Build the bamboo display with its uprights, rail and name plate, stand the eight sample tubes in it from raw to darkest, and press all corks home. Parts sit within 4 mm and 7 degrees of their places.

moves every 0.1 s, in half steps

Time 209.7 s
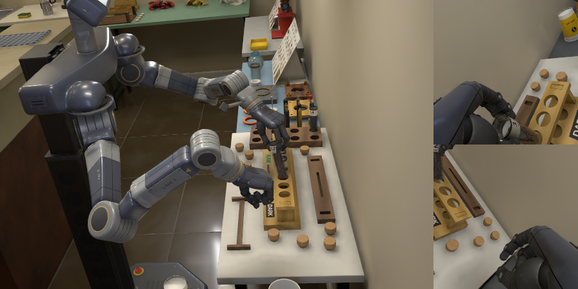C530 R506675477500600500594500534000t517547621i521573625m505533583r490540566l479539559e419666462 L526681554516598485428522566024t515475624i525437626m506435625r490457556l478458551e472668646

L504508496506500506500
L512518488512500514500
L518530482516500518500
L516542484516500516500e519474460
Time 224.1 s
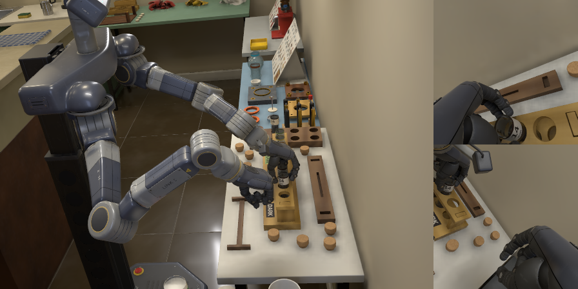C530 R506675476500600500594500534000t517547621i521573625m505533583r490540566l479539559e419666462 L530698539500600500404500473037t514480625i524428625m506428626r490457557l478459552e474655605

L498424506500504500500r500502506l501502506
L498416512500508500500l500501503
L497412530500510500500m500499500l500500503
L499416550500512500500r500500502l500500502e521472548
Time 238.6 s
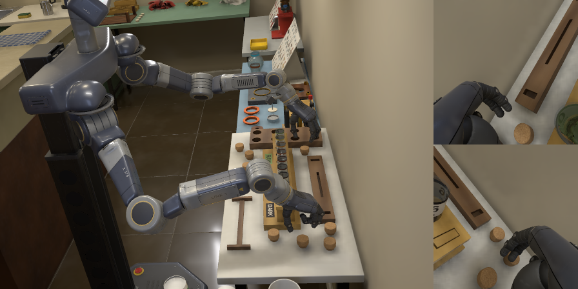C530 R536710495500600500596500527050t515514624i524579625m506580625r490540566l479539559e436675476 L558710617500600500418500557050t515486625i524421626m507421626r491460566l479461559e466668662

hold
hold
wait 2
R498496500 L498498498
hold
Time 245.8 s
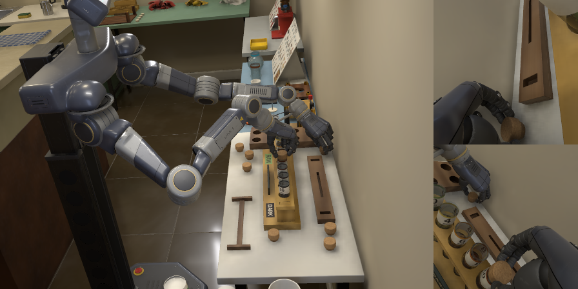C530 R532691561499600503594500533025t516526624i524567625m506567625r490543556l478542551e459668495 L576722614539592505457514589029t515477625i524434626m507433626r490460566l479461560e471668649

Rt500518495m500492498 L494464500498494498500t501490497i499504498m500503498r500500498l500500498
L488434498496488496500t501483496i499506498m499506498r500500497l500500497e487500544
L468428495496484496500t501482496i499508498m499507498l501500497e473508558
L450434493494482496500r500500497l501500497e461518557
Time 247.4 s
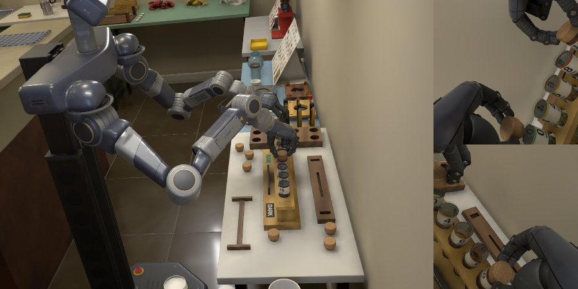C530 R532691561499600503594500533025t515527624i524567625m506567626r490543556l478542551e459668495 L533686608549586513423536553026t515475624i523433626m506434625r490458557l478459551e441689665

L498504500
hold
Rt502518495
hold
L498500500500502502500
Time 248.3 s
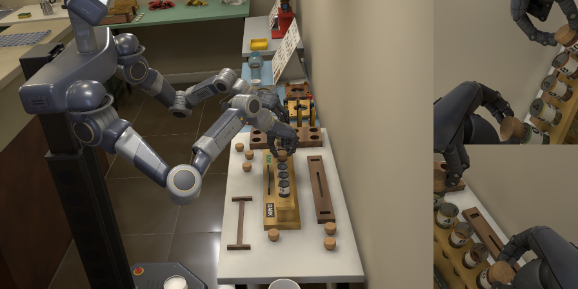C530 R532691562499600503594500533025t516526624i524567625m506567626r490543556l478542551e459668495 L533688608542591506422532553026t515475624i523433626m506434625r490458556l478458551e442688666

L494502502
L492502502502500500500
L496504500504500506500
L502506498508500512500
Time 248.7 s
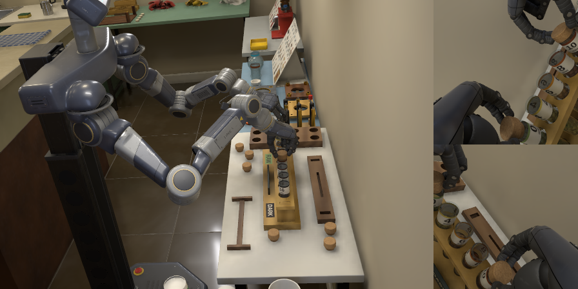C530 R531691562499600503594500533025t516526624i524567625m506567626r490543556l478542551e459668495 L533689609539592508421529554026t515475624i523433626m506434625r490458556l478458551e443687666

L506504496512500516500
L506504492514502518500
L504504494512500516500
L504504494510500514500
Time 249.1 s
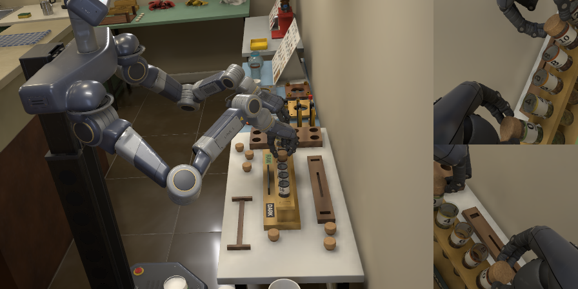C530 R532691561499600503594500533025t516526624i524567625m506567626r490543556l478542551e459668495 L534691608527595517418513556026t515475624i523433626m506434625r490458556l478458551e452681666

L502502496506500510500
hold
hold
R498498500t502514496i498492498m500493498 L498496500t500487497i499508498m500506498r500499499
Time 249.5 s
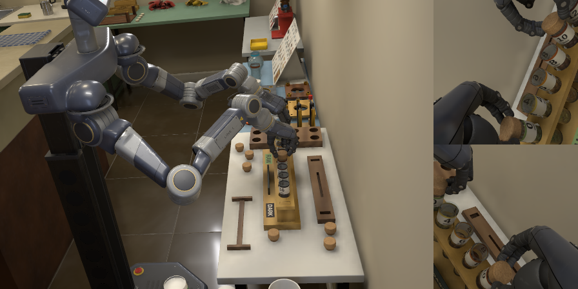C530 R532691561499600503594500533025t516526624i524567625m506567626r490543556l478542551e459668495 L534691608524595518418510556026t515475624i523433626m506434625r490458556l478458551e455679665

Rt501505499i499497499m500497499 L498496500t500495499i500503499m500502499r500499500
R498498500t500499500i500501500m500501500 Lt500501500i500499500m500499500r500501500
Rt500498500i501502500m500502500 Lt500502500i500498500m500498500r500501500
R498496500t500497500i500503500m500504500 L498496500t500503500i500497500m500497500
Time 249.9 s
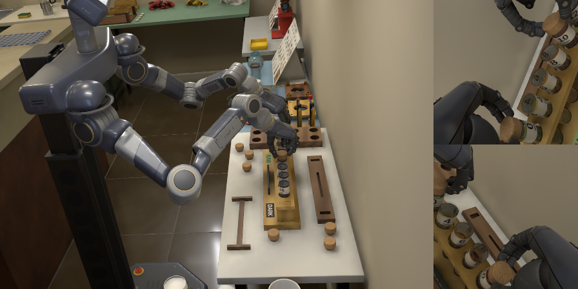C530 R532690562499600503594500533030t516524625i524569625m506569626r490543556l478542551e459668495 L534691608524595518418510556031t515477624i524431626m506432625r490458556l478458551e455679665

R498490500t500497500i500504500m500504500 L498492500t500504500i500496500m500496500
R498466498t499490500i500510500m500511500r500498503l500500502 L498478500t500509500i500489500m500489500r500501504l500501501
R496442494500502500500i500509500m500509500r500498506l500499503e518466496 L496464498r500501503l500502505
R490428478500506500500t499494500r500498506l500499503e514460486 L488458496t500505500r500501507l500501504
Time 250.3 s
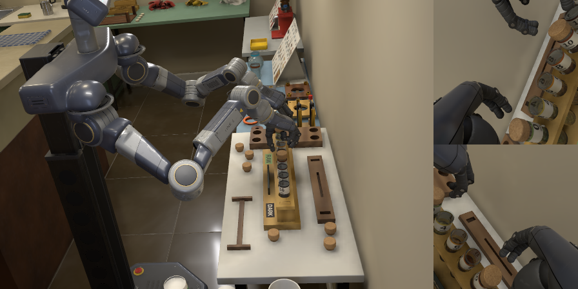C530 R531682560499600503595500532048t515515625i524578625m506579626r490541560l478541553e461664495 L534685607524595518418510556049t515485624i524421626m506422625r490459559l478460554e457677665

R485428454500508500500t500498500r500500503l501498505e504466476 L480462494i500498500l500501503
R477452430498508500500r500500502e485486462 L468480491r500501504l501502503
R474484411498508500500r500500502l501499504e465508451 L454500485r500500502l501502503
R474512403500508500500l500499502e451524449 L448518483498498502500r500500502
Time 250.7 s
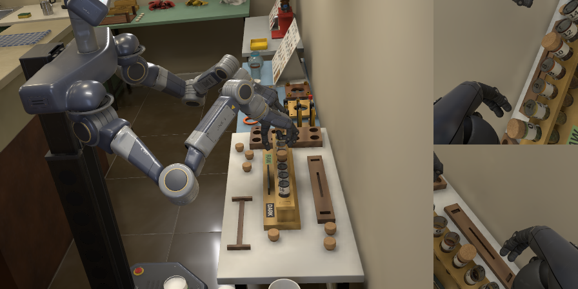C530 R527674544500600503597499525050t515514625i524579625m506580626r490540563l479539558e458661486 L526682605524595518418510556050t515486624i524420626m506421625r490460564l479462558e457676666

R474526405500508500500r500500502l500500502 L446530485496496506500
R476534410498508500500r500500502l500500501 L446538485492494510500r500500502l500499501
R476538412498508500500 L448540487490492512500e468530493
R476544414498508500500 L450544487490490514500l500499501e466528493
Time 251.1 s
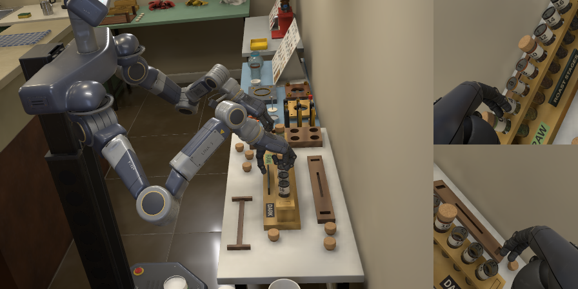C530 R522682524500600502598499519050t515514625i524579625m506580626r490540565l479539559e444669477 L515691602516598513415508551050t515486624i524420626m506421625r490460566l479461559e450684664

R478550416498508500500 L452546487488490516500
R479560424498508500500 L454548487488492514500
R481570434498508500500e440538497 L458548491490492514500
R485576452498508500500e448536505 L466546493490492512500
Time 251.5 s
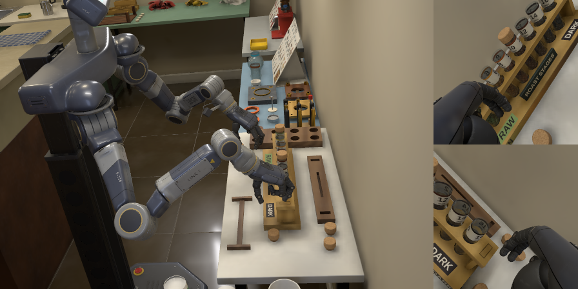C530 R518696507501600501599499513050t515514625i524579625m506580626r490540565l479539559e429678475 L505702599505600504411502545050t515486624i524420626m506421625r490460566l479461559e440692661

R489578468498508500500 L476542496492494510500
R494566482498506500500 L486534498494496508500
R496546492 L494526500496496506500
R498524500500502500500
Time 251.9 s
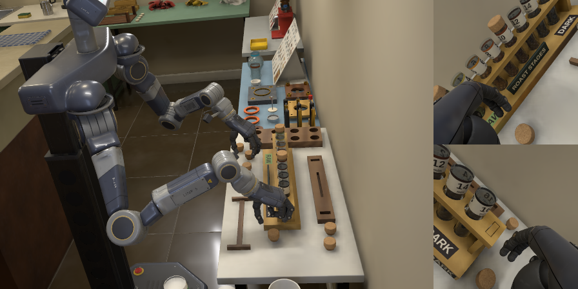C530 R517709504500600501600500510050t515514625i524579625m506580626r490540565l479539559e421685478 L502709598499600500409499542050t515486624i524420626m506421625r490460566l479461559e433696659

L498504502
hold
hold
L498498500
R498498500
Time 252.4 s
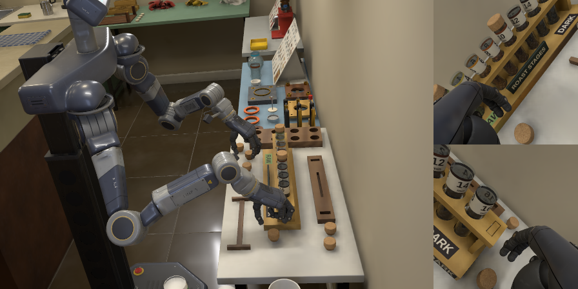C530 R517710504500600501600500509050t515514625i524579625m506580626r490540565l479539559e421685478 L502709598499600500409499542050t515486624i524420626m506421625r490460566l479461559e433696659

R498508500t500505500i500495500m500494500 L498508500t500495500i500505500m500505500
R498526500498500500500 L498526500
R498538500t500505500i500495500m500494500 L498540500t500495500i500506500
R498542500t500505500i500495500m500494500 L498544502t500496500i500506500m500505500e468514491
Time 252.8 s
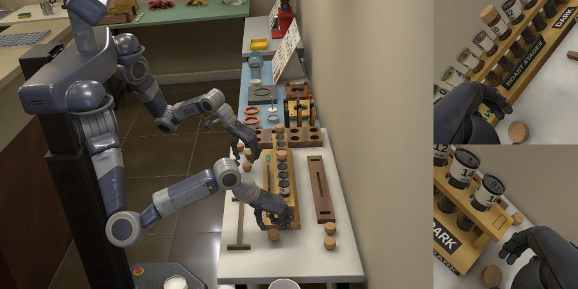C530 R517716504500600500600500509039t515519625i524574625m506573626r490540565l479539559e419687480 L502716598499600500409499542040t515481624i524426626m506425625r490460566l479461559e429698657

R498540502t500504500i500495500m500494500 L498540502498500498500t500496500i500507500m500505500e470512493
R498530502t500504500i500495500m500494500 L498530502t500496500i500507500e478510492
R498516502t500505500i500495500m500494500 L498518500t500496500i500507500m500505500e488506494
R498506500t500505500i500495500m500494500 Lt500496500i500507500m500505500e498500498
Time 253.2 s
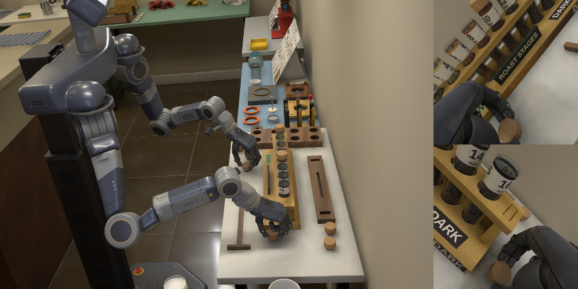C530 R517722504500600500600500509028t515524625i524568626m506566626r490540565l479539559e418690482 L502721598500600499409500542029t515477625i524434626m506431625r490460566l479461559e424700656

Rt500502500i500495500m500497500 Lt500495500i500507499
Rt500504499i499498500m500498499 Lt500497499i500503499m500501499
R498482502t500511497i499496498m500495497r500500499l500500499 L498482502t501490497i499504498m500503498r500500498l500500499
R498448502t501518495i498493497m500492496r500500497l501500497e518478478 L500452500500500496500t502483496i499507498m500506498r500500497l501500497
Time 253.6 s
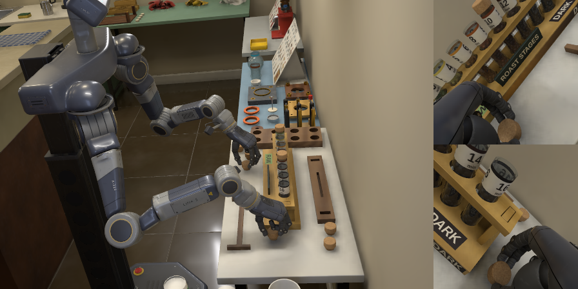C530 R517719504500600500600500509026t515525624i524567625m506565625r490540565l479539559e418690482 L502719598501600499409501542026t515476624i524436625m506433625r490460565l479461559e424700656

R500416502t501519495i499492498m500491497e529464469 L506424498498502494500t502482496i498508498m500507498
R500400506r500500497e539458469 L514406494496504492500i498509498m500508498r500500497
R504396522500496498500r500500497l500500498 L524402490494504492500i498509497m500510497r500500497l500500498
R509400540502490494500m499491496l500500498 L536406487494502492500l500500498
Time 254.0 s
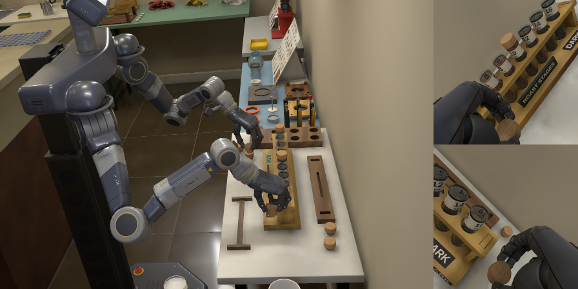C530 R518697507502600500599498511025t515526624i524567626m507565626r491540561l479539556e425681476 L507698596507600496410508544024t515474624i524437626m506433625r491460562l479461556e438693660

R517414560502486488500i498491497r500500497l500500498 L546412481494502490500m500509497r500500497l500499498
R523430576502484486500r500500497l500501498 L554418475494504490500
R524442586504484486500e552474511 L563426473494504490500r500500497l500499498e572442495
R524446590504484486500i499492498m500492497r499501498l500501498e552474515 L569436471494504490500
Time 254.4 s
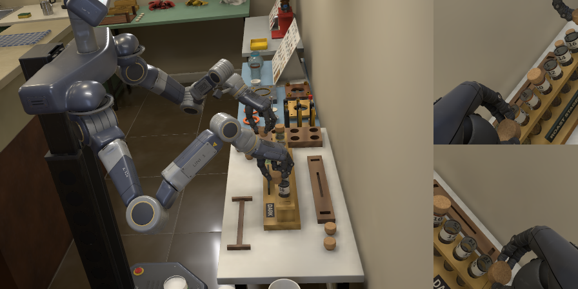C530 R524682524512599503597488523025t515525624i523566625m506565625r491540558l479540553e436675476 L521681590514599492412516545024t515474624i524438625m506433625r491460559l479460553e455682660

R522466584502486486500e544486521 L565462473496502490500
R521496572502488486500e526504524 L552502479496502492500r499499498l500499498
R513522552504490490500r500501499l500501499 L534530487496502492500
R504538526502492492500 L514544494
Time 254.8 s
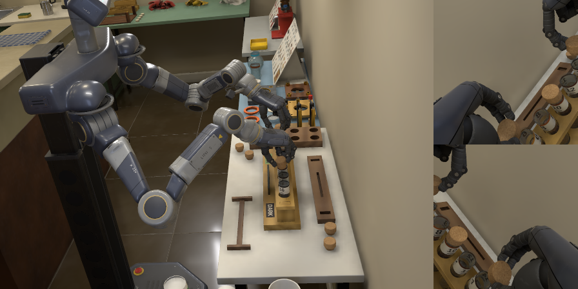C530 R528683538519598506593480531025t515525624i524567625m506565625r490541557l478541552e442675481 L532682585519598490414521547024t515474624i524438625m506433625r490459557l478459551e461678657

R498534508502494494500 L500536498498500496500r500498499
Rr500501499l500501499 L498516500
R498502500 L498504502
L498502502
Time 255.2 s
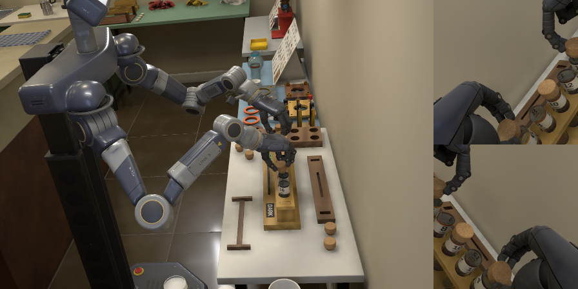C530 R528687538521597507592478533025t515525624i524567625m506565625r490542556l478542551e439678482 L532686585520597489414523546024t515474624i524438625m506433625r490458556l478459551e458681657

hold
hold
R498502496504500500500 L498502498496502500500
R500504494506500500500 L500506494492502500500
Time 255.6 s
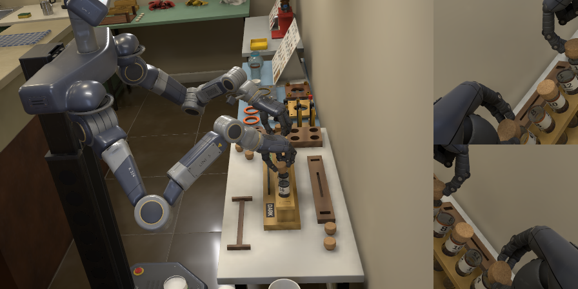C530 R528687538521597509592477532025t515525624i524567625m506565625r490542556l478542551e439679482 L532687585520597487415524547024t515474624i524438625m506433625r490458556l478459551e457682657

R500504496 L500506496494502500500
R498504498 L498506500
R494504500 L494504502t501483496i499508498r500499500
R494504500 L494502502
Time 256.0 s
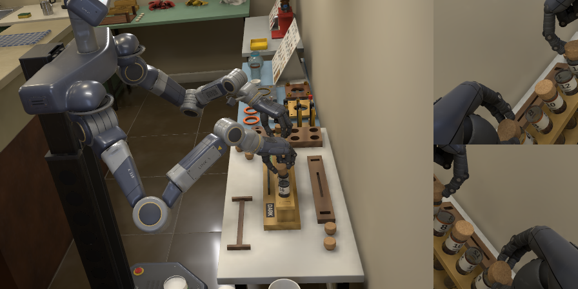C530 R528688538521597510592477532025t515525624i524567625m506565625r490542556l478542551e438680482 L532688584519597485415524547024t515474624i524438625m506433625r490457556l478459551e456683657

R498504500498500506500 L498502502502500506500
R502504502496500514500 L502504500506500512500
R506504504494500520500 L506506496510500516500
R508506504494500522500 L508506494512500520500
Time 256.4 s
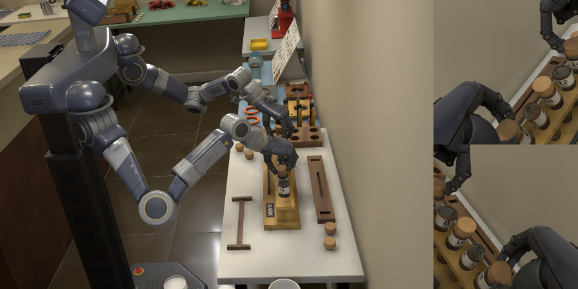C530 R529690538509599507594489533025t515525624i524567625m506565625r490542556l478542551e442676482 L532690584510599490413513548024t515474624i524438626m506433625r490457556l478459551e460680656

R508506504494500520500 L506504496510500518500
R506504504494500516500 L504504496508500514500
L500502498506500508500
hold
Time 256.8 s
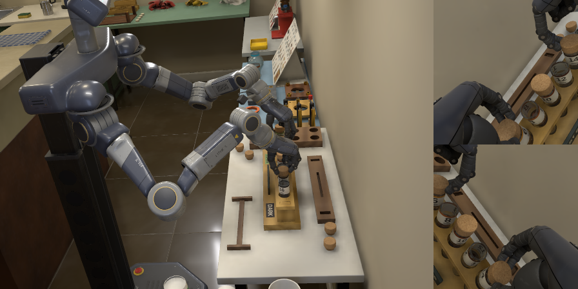C530 R530691538500600503594499533025t515525624i524567625m506565625r490542556l478542551e448671484 L533690584500600496412502548024t515474624i524438626m506433625r490457556l478459551e465674653

R498498500500500500500
R498498500
Rt501513497i499494498m500494498r500501500 Lt501487496i499506498m500507497
Rt500504499i500498499m500498499r500501500 L498498502t500496499i500502499m500502499
R498498500t500499500i500501500m500501500r500499500 L498496502t500501500i500499500m500499500
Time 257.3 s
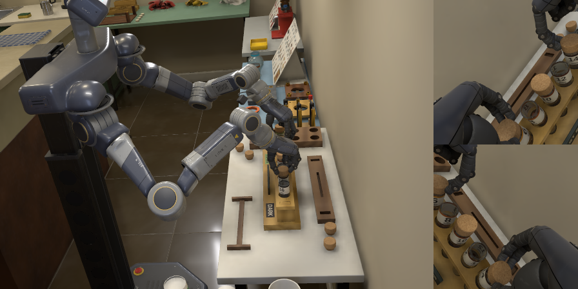C530 R530691538500600503594499533026t515525624i524567625m506565625r490543556l478542551e449671484 L533690584500600496412502548025t515475624i524438625m506433625r490457556l478459551e465674653

Rt500498500i500502500m500502500r500499500 Lt500502500i500498500m500498500
Rt500497500i500503500m500503500 Lt500503500i500496500m500497500
R498496502t500496500i500504500m500504500 L498498500t500504500i500496500m500496500
R498492502t500490500i500510500m500512500r500498503l501498502 L498492500t500510500i500485500m500489500r500502503l500500503
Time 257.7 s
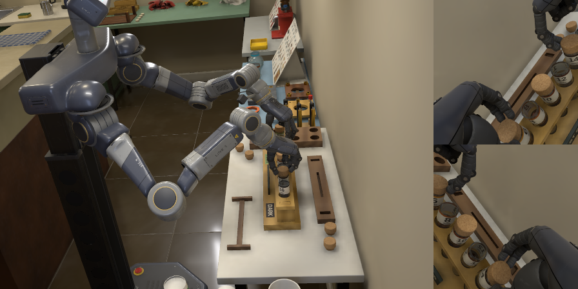C530 R530690538500600503594499533032t515522624i524570625m506568625r490542556l478542551e449671484 L533690584500600496412502548032t515478624i524434625m506429625r490457556l478459551e465674653

R498476500t500492500r500499506l501497504e510482494 L498468500t500508500m500491500r500503504l500501503
R498462498t500495500r500499505l500498504 L496442504i499490500r500502506l501502506
R504460490r500500503l500499503 L486430518500502500500l500501504e518466512
R514468484m501501500r500500502 L473436534502504500500r500500503l500500503
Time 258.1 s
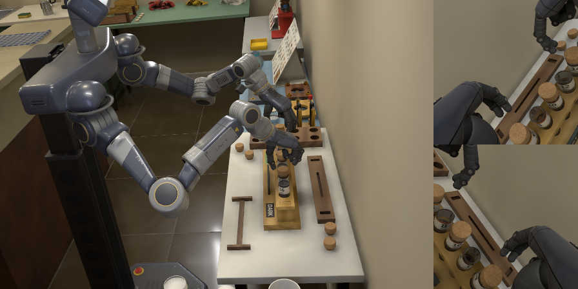C530 R530684537500600503594499533049t515514624i524579625m506579625r490540561l478540555e451667482 L532680585500600496413502549050t515486624i524421626m506420625r490460562l479460556e468669654

R525488472498502500500r500500502l501500502 L461464553502504500500r500500502l500500502
R533508461r500500502 L451498569r500500502
R537526455498504500500r500500502l500500502 L447526573502504502500r500500502
R539536453r500500502l500500502 L447542571r500500502l500500501
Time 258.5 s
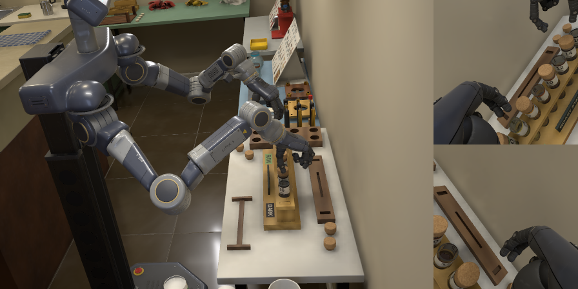C530 R538685529500600502595500531050t515514624i524579625m507579625r490540564l479539557e452665482 L522678599500600497414502551051t515486624i523421626m506420625r490460564l478460558e461673663

R537542455r500500502 L449550569502504500500e425550539
R537544455498502498500r500500502l500500502 L451552569502504500500
R537544455498504498500 L449552569502504502500l501501501
R535544457 L449550567502504502500
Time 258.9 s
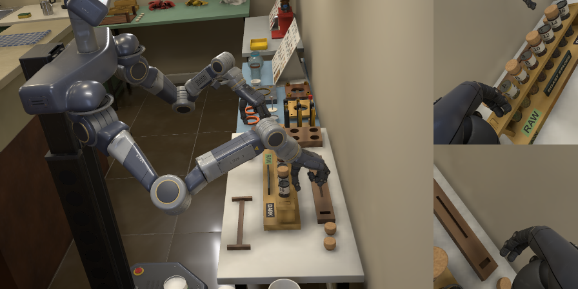C530 R547695519500600501596500529050t515514624i524579625m507579625r490540566l478539559e452666483 L511689614500600498415501553051t515486624i523421626m506420625r490460566l478461559e443685670

R535546457498504500500 L451550567502504500500
R535546457 L453552567502504500500
R533538461498502498500 L455554561502504502500
R527532468498502498500 L461554553502504502500e426530475
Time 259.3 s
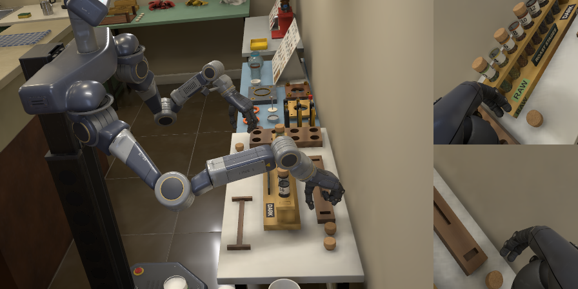C530 R555705510499600500596501528050t515514624i524579625m507579625r490540566l478539560e455666486 L501701629500600499417501556051t515486624i523421626m506420625r490460566l479461560e422696666

R520526474 L473548536e446522475
R512518482500502498500 L484538520502502500500e468516477
R506508490 L492520508
hold
